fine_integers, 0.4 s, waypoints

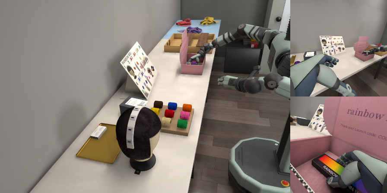R 608 -335 22, -1 59 -81, 97 18 13, 47, tips 13 9 105, 18 69 106, 3 67 105, -10 64 102. L 338 284 229, -8 -83 -56, -98 17 -11, 81, tips 13 10 103, 18 -89 104, 3 -90 105, -11 -90 102. Base. Camera 388 1342 769, 31 -80 -51, -94 -32 -8
60807,-33504,2235,-16605,-20866,-6720,4651,1279,897,10452,1752,6911,10557,342,6705,10517,-1035,6396,10233,33756,28357,22928,14388,-18065,8840,8060,1262,1032,10331,1775,-8903,10426,332,-8952,10525,-1056,-9012,10209,0,0,0

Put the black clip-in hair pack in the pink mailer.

60765,-33558,2255,-16629,-20871,-6732,5011,1311,689,10397,1749,7043,10574,341,6954,10524,-1039,6639,10236,33734,28365,22933,14390,-18078,8839,8060,1261,1026,10333,1776,-8897,10428,332,-8946,10526,-1057,-9014,10208,7,16,1
